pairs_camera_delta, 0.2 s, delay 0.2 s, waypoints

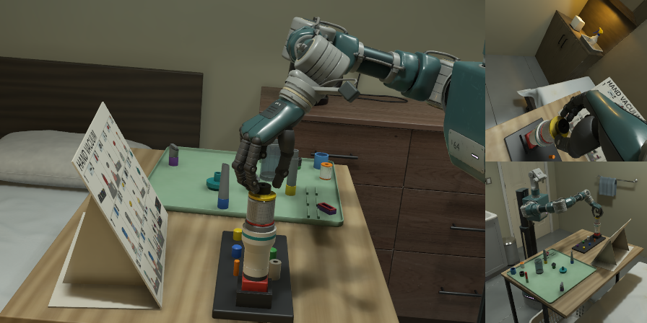R 37 34 1134, -7 95 31, -86 10 -50, 32, tips 15 23 124, 24 70 125, 6 71 126, -10 40 61, -22 39 55. Base. Camera 615, 7 -95 -31

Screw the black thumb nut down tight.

position x=-1 y=+1 z=+2 rotation rx=+3.0 ry=-44.0 rz=-14.1 grip=+1 thumb thumb_x=+0 thumb_y=+0 thumb_z=+0 index index_x=+0 index_y=+0 index_z=+0 middle middle_x=+1 middle_y=+0 middle_z=-1 ring ring_x=+0 ring_y=+0 ring_z=+3 little little_x=+1 little_y=+0 little_z=+2 | base forward=+0 left=+0 turn_left=+0.0
